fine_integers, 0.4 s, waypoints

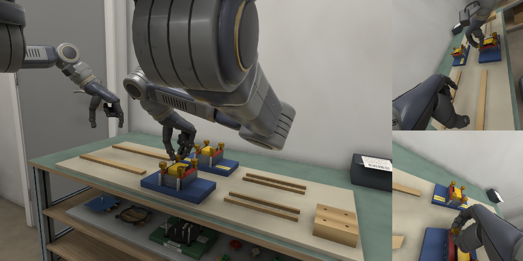R 434 27 90, 0 0 -100, 90 -43 0, 10, tips 13 33 123, 24 57 125, 7 59 125, -10 42 56, -22 41 51. L 436 299 145, 0 -1 -100, -64 77 0, 46, tips 15 -5 125, 15 -88 126, 7 -43 74, -10 -40 66, -22 -39 60. Base. Camera -157 -336 329, 86 45 -23, 47 -88 4
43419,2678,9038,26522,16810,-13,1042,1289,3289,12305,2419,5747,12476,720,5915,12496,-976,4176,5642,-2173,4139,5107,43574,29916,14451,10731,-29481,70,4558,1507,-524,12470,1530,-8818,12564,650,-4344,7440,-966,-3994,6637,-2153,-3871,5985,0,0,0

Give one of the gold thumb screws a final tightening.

43442,2680,9075,28355,13413,-40,0,2089,6089,11105,2049,4407,11897,536,4289,11685,-1076,4276,5542,-2138,4146,5085,43521,29921,14445,10729,-29471,93,4531,1502,-517,12469,1532,-8836,12563,652,-4348,7386,-976,-4043,6563,-2136,-3871,5994,-6,-11,-3
